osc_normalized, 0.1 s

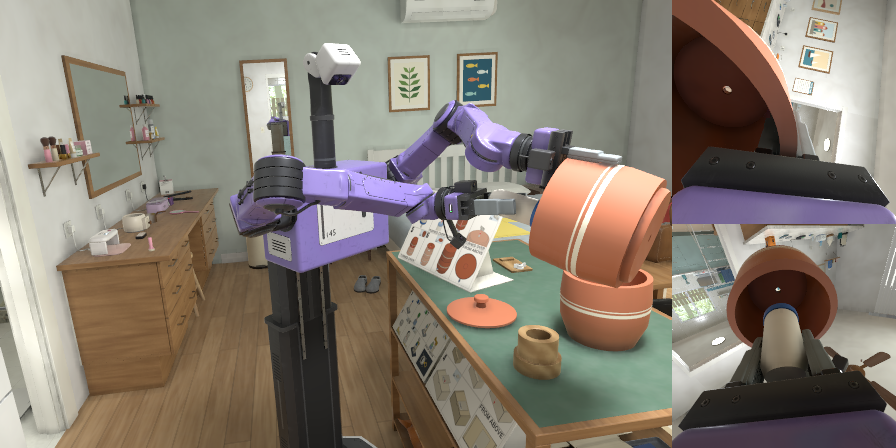R 597 13 407, 99 13 9, -13 99 0, 51. L 749 26 483, 99 7 -13, 13 1 99, 14. Base. Camera 1015 -785 601, -74 63 -25, 66 75 -6

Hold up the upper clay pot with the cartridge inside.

[0.004, 0.004, 0.000, 0.005, 0.000, -0.005, 0.13, 0.000, 0.000, 0.000, 0.000, 0.000, 0.000, 1.00, 0.000, 0.000, 0.000]
